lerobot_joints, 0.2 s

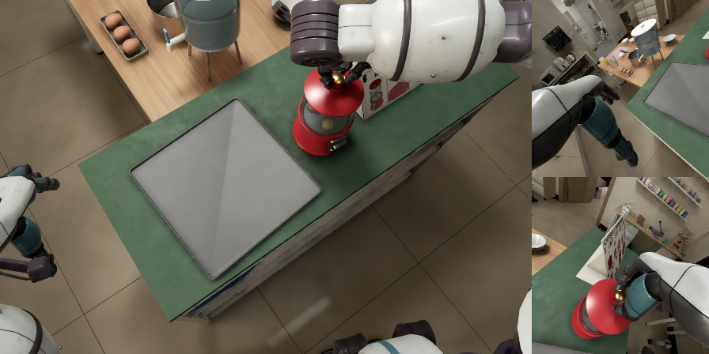R joints 153 2 -104 82 99 -112 141, 723 124 255, 0 1 -100, 34 -94 -1, 20, tips 21 38 152, 34 78 154, 9 78 154. L joints 29 76 56 102 82 -105 0, 493 697 325, 0 0 -100, -100 0 0, 119, tips 21 14 152, 30 -130 154, 6 -130 154. Torso joints 332. Camera 271 401 962, 34 -10 -93, -21 -98 3
{"right_j1.pos": 153.2, "right_j2.pos": 2.0, "right_j3.pos": -104.2, "right_j4.pos": 81.6, "right_j5.pos": 99.0, "right_j6.pos": -111.8, "right_j7.pos": 140.9, "right_grip.pos": 17, "right_thumb_x.pos": 21.4, "right_thumb_y.pos": 37.7, "right_thumb_z.pos": 152.5, "right_index_x.pos": 34.0, "right_index_y.pos": 78.2, "right_index_z.pos": 154.0, "right_middle_x.pos": 8.7, "right_middle_y.pos": 78.5, "right_middle_z.pos": 153.6, "left_j1.pos": 29.2, "left_j2.pos": 76.3, "left_j3.pos": 56.0, "left_j4.pos": 101.7, "left_j5.pos": 82.4, "left_j6.pos": -105.4, "left_j7.pos": 0.2, "left_grip.pos": 100, "left_thumb_x.pos": 21.4, "left_thumb_y.pos": 13.5, "left_thumb_z.pos": 151.9, "left_index_x.pos": 29.9, "left_index_y.pos": -129.6, "left_index_z.pos": 153.6, "left_middle_x.pos": 5.7, "left_middle_y.pos": -130.1, "left_middle_z.pos": 154.5, "t1.pos": 332.2}

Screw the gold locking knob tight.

{"right_j1.pos": 154.4, "right_j2.pos": -1.1, "right_j3.pos": -107.7, "right_j4.pos": 76.2, "right_j5.pos": 106.5, "right_j6.pos": -114.2, "right_j7.pos": 149.0, "right_grip.pos": 4, "right_thumb_x.pos": 23.5, "right_thumb_y.pos": 52.2, "right_thumb_z.pos": 148.7, "right_index_x.pos": 32.5, "right_index_y.pos": 71.7, "right_index_z.pos": 152.4, "right_middle_x.pos": 9.0, "right_middle_y.pos": 73.1, "right_middle_z.pos": 152.1, "left_j1.pos": 29.3, "left_j2.pos": 76.4, "left_j3.pos": 56.0, "left_j4.pos": 101.7, "left_j5.pos": 82.5, "left_j6.pos": -105.4, "left_j7.pos": 0.3, "left_grip.pos": 100, "left_thumb_x.pos": 21.4, "left_thumb_y.pos": 13.5, "left_thumb_z.pos": 151.9, "left_index_x.pos": 29.9, "left_index_y.pos": -129.6, "left_index_z.pos": 153.6, "left_middle_x.pos": 5.7, "left_middle_y.pos": -130.1, "left_middle_z.pos": 154.5, "t1.pos": 331.8}
